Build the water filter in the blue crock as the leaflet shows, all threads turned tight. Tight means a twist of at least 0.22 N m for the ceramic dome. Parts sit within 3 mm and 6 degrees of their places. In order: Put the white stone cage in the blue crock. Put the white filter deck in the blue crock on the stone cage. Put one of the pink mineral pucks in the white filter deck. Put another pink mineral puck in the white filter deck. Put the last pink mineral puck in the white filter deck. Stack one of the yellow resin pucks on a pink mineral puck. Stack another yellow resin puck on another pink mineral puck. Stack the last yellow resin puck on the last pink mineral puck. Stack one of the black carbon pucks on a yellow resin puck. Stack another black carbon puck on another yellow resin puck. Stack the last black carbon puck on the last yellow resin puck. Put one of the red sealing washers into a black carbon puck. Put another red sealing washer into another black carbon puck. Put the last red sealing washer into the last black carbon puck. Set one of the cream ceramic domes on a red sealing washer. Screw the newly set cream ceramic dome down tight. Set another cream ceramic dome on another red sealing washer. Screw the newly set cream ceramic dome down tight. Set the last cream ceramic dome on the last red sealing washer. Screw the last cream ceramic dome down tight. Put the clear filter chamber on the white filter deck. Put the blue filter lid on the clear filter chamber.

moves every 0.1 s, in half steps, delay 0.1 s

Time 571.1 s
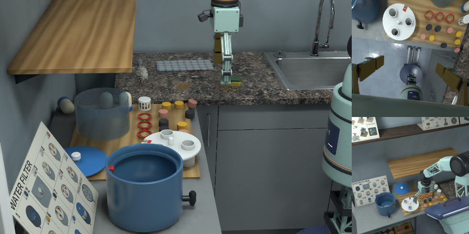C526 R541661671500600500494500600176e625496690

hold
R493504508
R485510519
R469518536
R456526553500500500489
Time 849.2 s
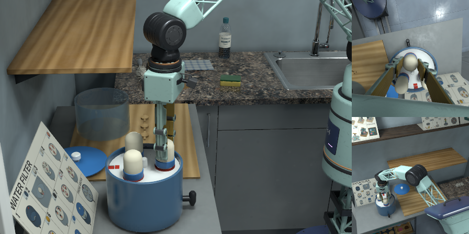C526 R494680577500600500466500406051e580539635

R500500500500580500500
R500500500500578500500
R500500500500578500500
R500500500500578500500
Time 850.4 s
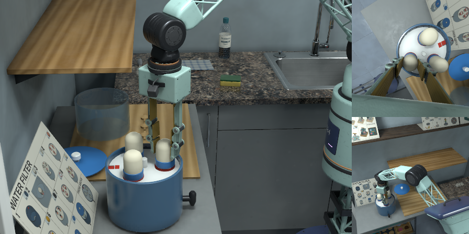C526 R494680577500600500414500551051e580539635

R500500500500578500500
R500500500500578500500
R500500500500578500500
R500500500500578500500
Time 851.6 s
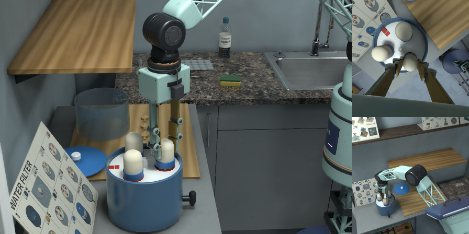C526 R494680577500600500577500564051e580539635

R500500500500580500500
R500500500500578500500
R500500500500578500500
R500500500500578500500
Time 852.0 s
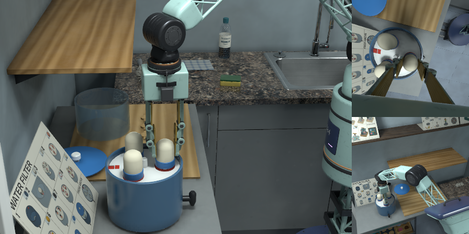C526 R494680577500600500600500508051e580539635

R500500500500578500500
R500500500500580500500
R500500500500570500511
R500500500500538500500
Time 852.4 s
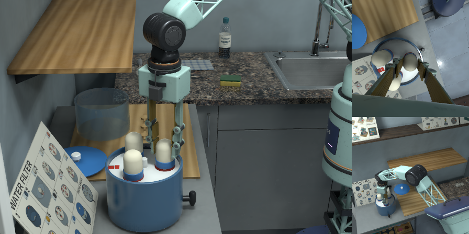C526 R494680577500600500586500449051e580539635

hold
hold
R500500500500488500500
R500500500500460500500
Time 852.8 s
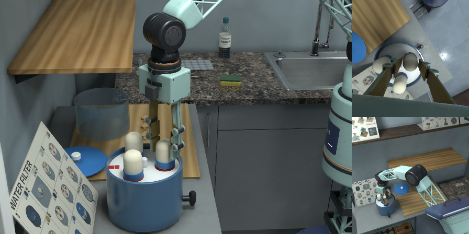C526 R494680577500600500576500435063e580539635

R500500500500432500500
R500500500500420500500
R500500500500420500500
R500500500500422500500
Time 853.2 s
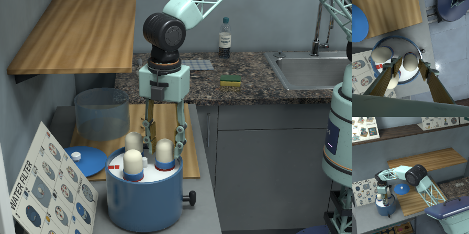C526 R494680577500600500597500474063e580539635

R500500500500422500500
R500500500500422500500
R500500500500420500500
R500500500500420500500
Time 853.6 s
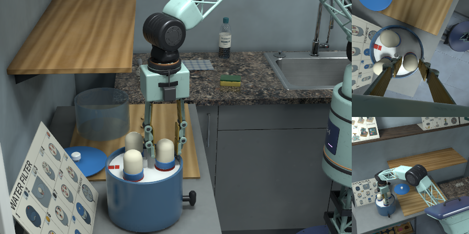C526 R494680577500600500594500534063e580539635

R500500500500422500500
R500500500500422500500
R500500500500422500500
R500500500502422500500
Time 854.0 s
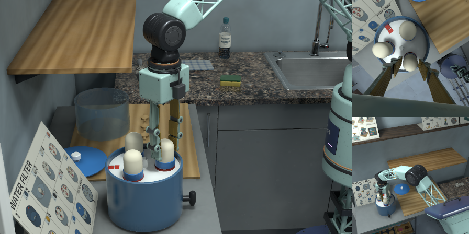C526 R494680577500600500557500582063e580539635

R500500500502422500500
R500500500500422500500
R500500502500422500500
R500500500500420500500
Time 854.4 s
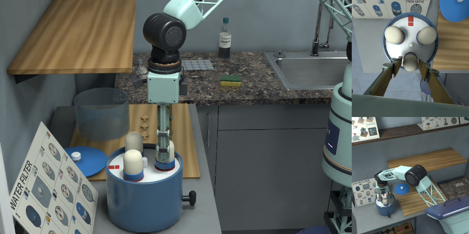C526 R494680577500600501508499600063e580539635

R500500498500420500500
R500500500500422500500
R500500502500422500500
R500500500500422500500
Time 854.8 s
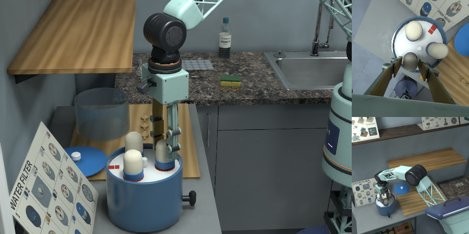C526 R494680577500600500442500582063e580539635

R500500500500422500500
R500500500500422500500
R500500500500422500500
R500500500500420500500
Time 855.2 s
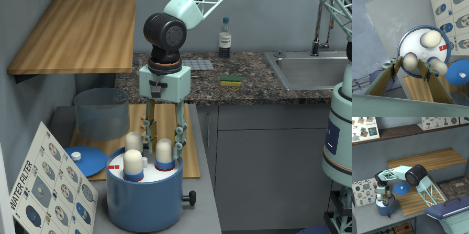C526 R494680577500600500406500534063e580539635

R500500500500420500500
R500500500500422500500
R500500500500422500500
R500500500500422500500
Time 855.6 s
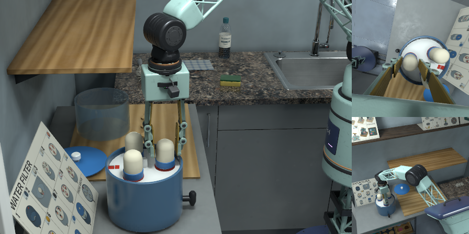C526 R494680577500600500404500473063e580539635

R500500500500422500500
R500500500500422500500
R500500500500420500500
R500500500500422500500
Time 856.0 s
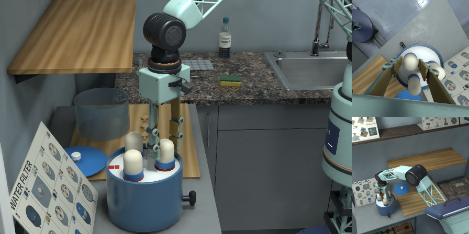C526 R494680577500600500431500428063e580539635

R500500500500422500500
R500500500500422500500
R500500500500422500500
R500500500500422500500
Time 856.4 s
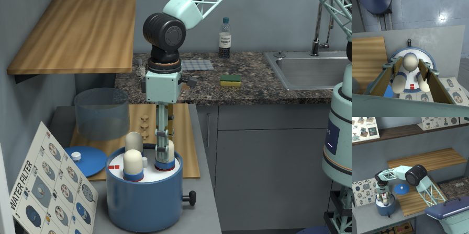C526 R494680577500600500493500400063e580539635

R500500500500436500477
R500500500500468500500
hold
hold
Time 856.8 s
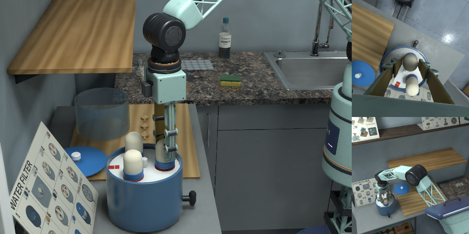C526 R494680577500600500536500407061e580539635

hold
hold
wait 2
R500500500498534500500
R500500500500568500500
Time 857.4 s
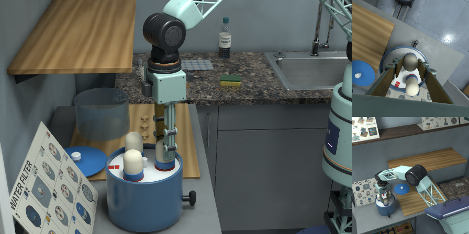C526 R494680577500600500536500407052e580539635

R500500500500578500500
R500500500500578500500
R498500500500580500500
R500500500500580500500
